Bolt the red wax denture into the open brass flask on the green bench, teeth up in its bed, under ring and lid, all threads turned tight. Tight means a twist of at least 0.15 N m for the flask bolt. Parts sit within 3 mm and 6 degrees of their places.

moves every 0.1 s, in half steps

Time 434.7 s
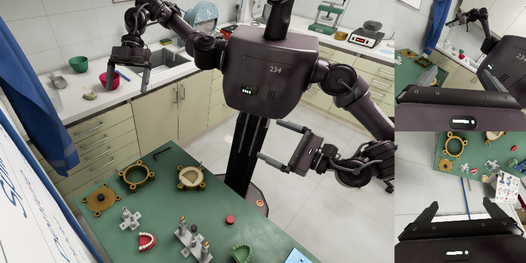C542 R452597405488573433596491474110e476571521 L559610370423507563554457572110e672623375

R501498501 L501498501
R501494501 L501496501
R503486503e499486499 L503486503e500486500
R503474503e500472500 L503472503e500470500
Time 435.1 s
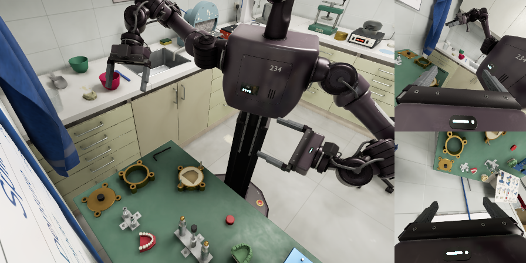C542 R451594405488573433596491474110e476570521 L559608370423507563554456572110e672622375

R503460503e499460499 L503460503e499460499
R503450503e496456496 L503452503e497458497
R501444501e496454496 L501446501e497456497
R501452501e497456497 L501452501e497458497
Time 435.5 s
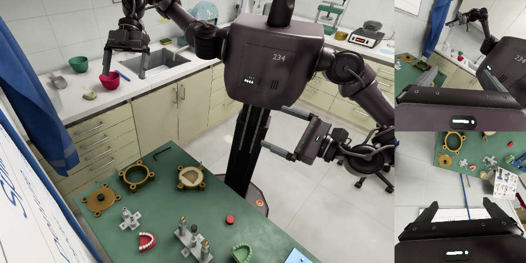C542 R452583405488573433596491474110e476560520 L559597370423507563554457572110e672613375

R501458501e499458499 L501458501e499460499
R501460501e499460499 L501460501e500460500
R501460501e499462499 L503460503e500460500
R503462503e499462499 L503464503e500462500
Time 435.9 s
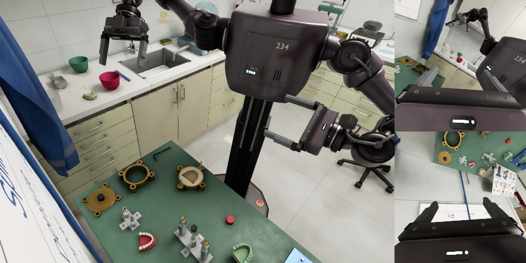C542 R451575405488573433596491474110e476551520 L559588370423507563554457572110e672604375

R503464503e499462499 L503464503e499464499
R503464503e499462499 L501464501e499464499
R501462501e499462499 L501462501e499462499
R501460501e497462497 L503462503e499462499
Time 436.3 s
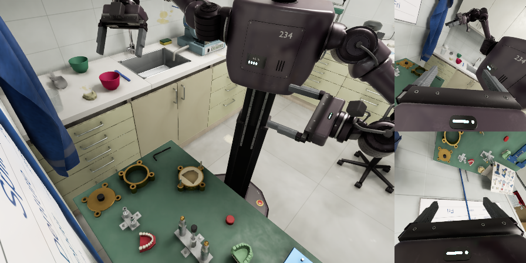C542 R452566405488573433596491474110e476543520 L559580370423507563554456572110e672596375

R501460501e497462497 L503460503e499462499
R501466504e500464500 L503466503e500462500
R501478504e501468501 L503478503e501466501
Le499482501
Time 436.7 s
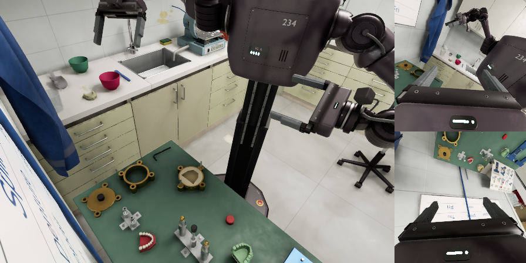C542 R451560405488573433596491474110e476535521 L559574370423507563554456572110e672587375

L501498501
hold
hold
hold
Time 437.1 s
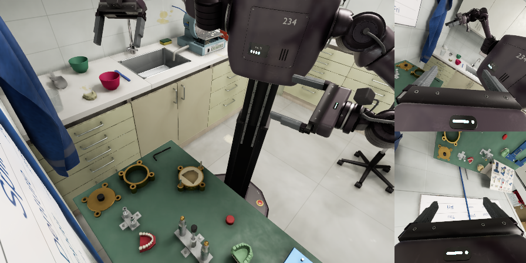C542 R451561405488573433596491474110e477535521 L559574370423507563554456572110e672587375

R505518489501498501460
R511540474503496503460
R515562459504494501460
R515574450507492501464
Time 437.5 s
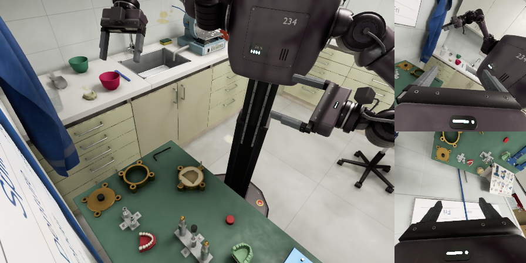C542 R454571398490575435597493477082e472534517 L559574370423507563554457572110e672587375

R514582445507490501500
R516584443506490503500
R516584446506492503500
R517584447506492503500
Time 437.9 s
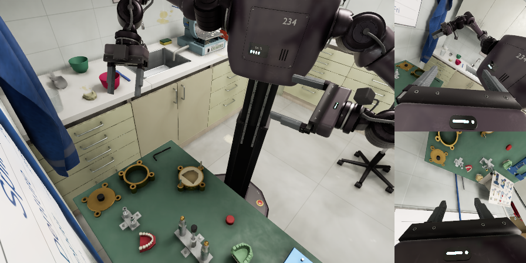C542 R457591384494578438599495484068e458536504 L559574370423507563554456572110e672587375

R519584446506490503500
R517584445506490503500
R517584445506492503500
R517584445506492503500
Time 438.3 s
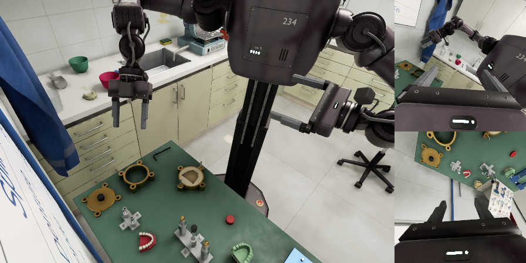C542 R460608373496581441599497490068e448547487 L559574370423507563554456572110e672587375

R516582446506490503500
R517582447506490503500
R519584446506490503500
R517584445506490503500
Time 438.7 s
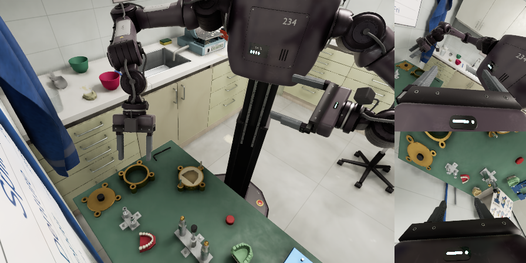C542 R464629359500584446600499499068e444563471 L559574370423507563554456572110e672587375

R514582445504490501500e506556428
R514582445504490501500
R516582443504490501500
R517582445506490500500
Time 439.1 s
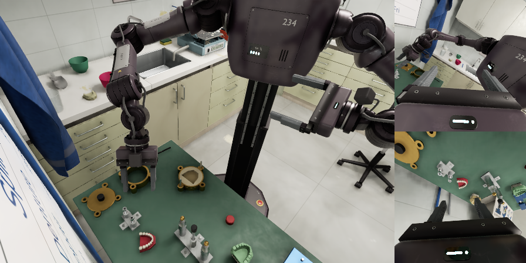C542 R467649346504586450600500507068e447575455 L559574370423507563554456572110e672587375

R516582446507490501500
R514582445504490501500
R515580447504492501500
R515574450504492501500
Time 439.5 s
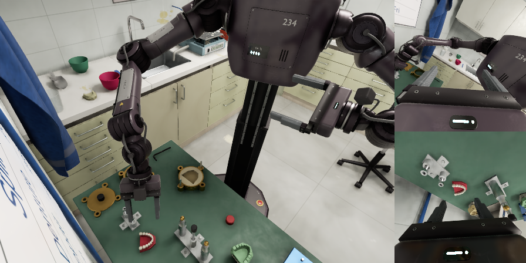C542 R470667333507589454599500514068e454585439 L559574370423507563554456572110e672587375

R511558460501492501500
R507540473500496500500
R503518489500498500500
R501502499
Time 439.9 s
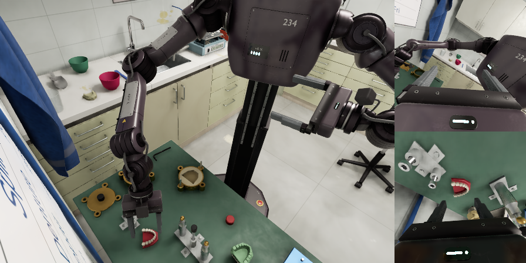C542 R472675328508589456598500518068e460588430 L559574370423507563554456572110e672587375

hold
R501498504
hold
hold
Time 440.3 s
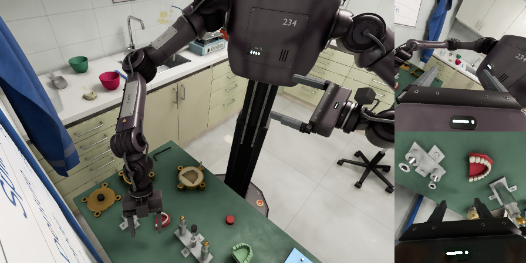C542 R472675328508589455598500518068e460588431 L559574370423507563554456572110e672587375

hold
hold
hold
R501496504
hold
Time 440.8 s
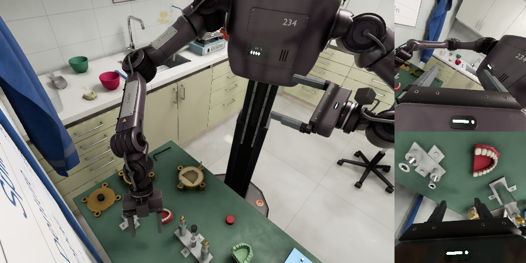C542 R472675328508589455598500518068e459588431 L559574370423507563554456572110e672587375

hold
hold
R513500527
R528500552503500500500
R538500576504500501500
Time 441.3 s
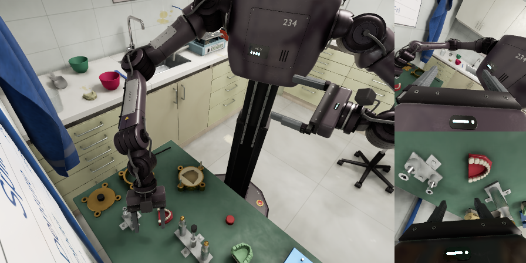C542 R475675333508590456598500518068e458588435 L559574369423507563554456572110e672587375

R544500584504500501500
R540502574
R529502553
R516500527
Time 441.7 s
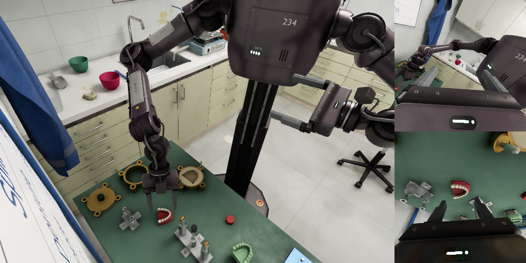C542 R483676349507590458598500518068e454588446 L559574370423507563554457572110e672587375

R506500508
hold
hold
hold
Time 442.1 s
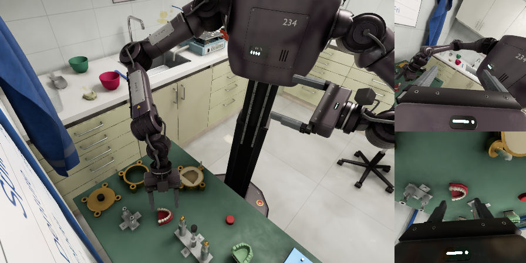C542 R484676350507590458598500518068e454588447 L559574370423507563554456572110e672587375

R500498503
hold
hold
hold
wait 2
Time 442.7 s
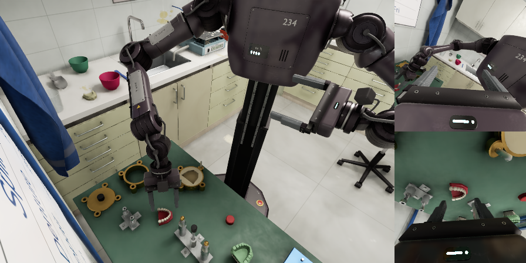C542 R484676350507590458598500518068e454588447 L559574370423507563554456572110e672587375

R500498500
hold
hold
hold
R501520496
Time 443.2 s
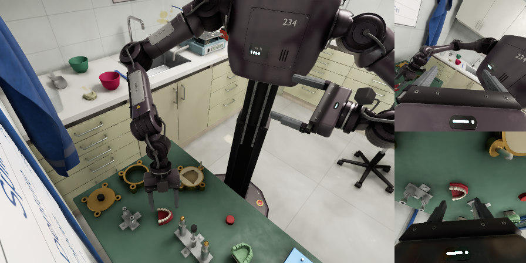C542 R483676349507590458598500518068e454588447 L559574370423507563554456572110e672587375

R501540487501500501500
R503546489
R500538494
R501522501
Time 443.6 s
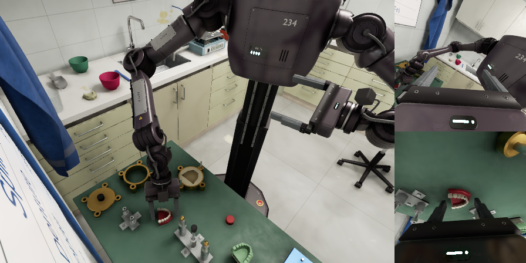C542 R483686347507591459598500518068e457592443 L559574370423507563554456572110e672587375

hold
hold
R500498503500500500497
R499498501500500500496
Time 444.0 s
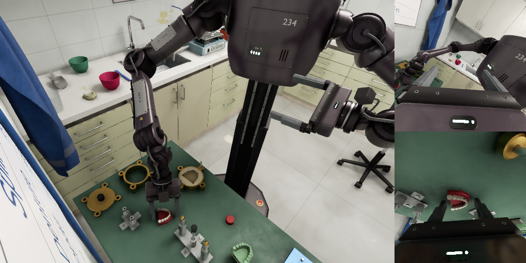C542 R484686347507591459598500518068e457592443 L559574370423507563554457572110e672587375

hold
hold
R500500503500500500497
hold
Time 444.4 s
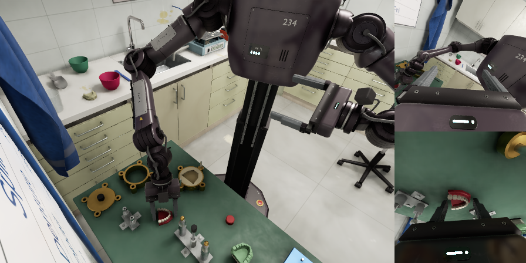C542 R483686347507591459598500518061e457592442 L559574370423507563554456572110e672587375

R501498501499500499497
R501498501
R500498503500500500497
hold
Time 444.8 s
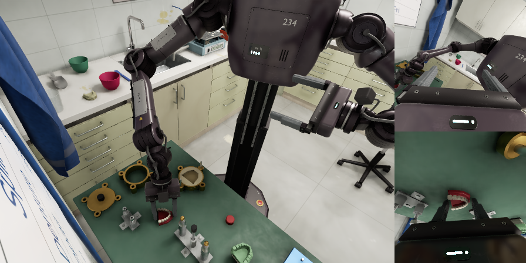C542 R484686347507591459598500518055e457592443 L559574370423507563554456572110e672587375

R501498501500500500497
hold
R500498503500500500497
hold
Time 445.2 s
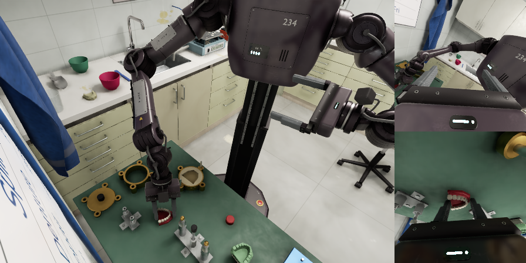C542 R484686347507591459598500518049e457592443 L559574370423507563554456572110e672587375

R500498503500500500497
hold
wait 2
R501478501
R504454507500498500500
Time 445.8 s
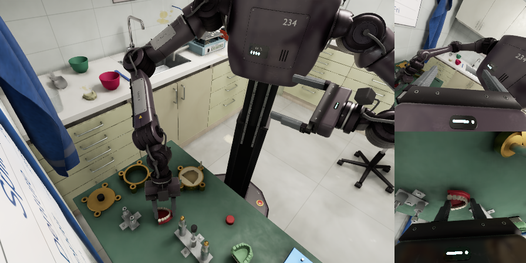C542 R484683347508591459598500518048e457591443 L559574370423507563554456572110e672587375

R513434524501490501500
R523426542501482501500
R531430555503474500500
R535442564503470500500
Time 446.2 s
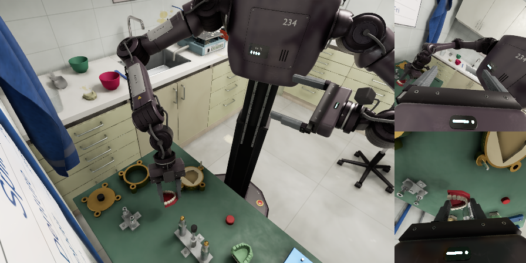C542 R489668357513591462594500533048e451584449 L559574370423507563555457572110e672587375

R538460567503468500500
R540478569501468499500
R540492569500468500500
R540498569500468500500
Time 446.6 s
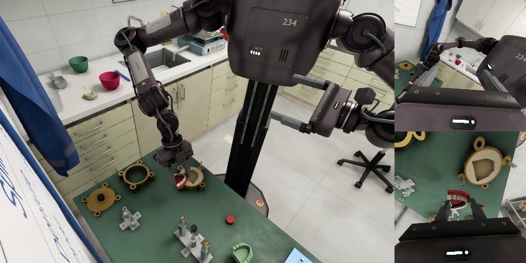C542 R498664372522592466584500555048e448579457 L559574370423507563554456572110e672587375

R541500570500468497500
R538504567499468499500
R535524562499472499500
R528544549497478497500
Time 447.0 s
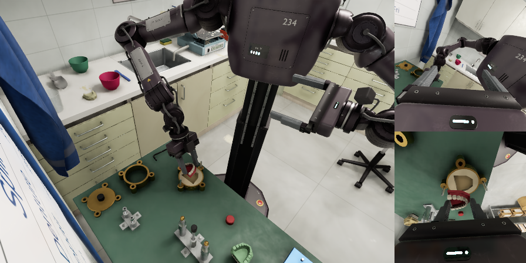C542 R506667386530591471569500572048e447576464 L559574370423507563554457572110e672587375

R516548529499486499500
R506542511
R503524503
hold
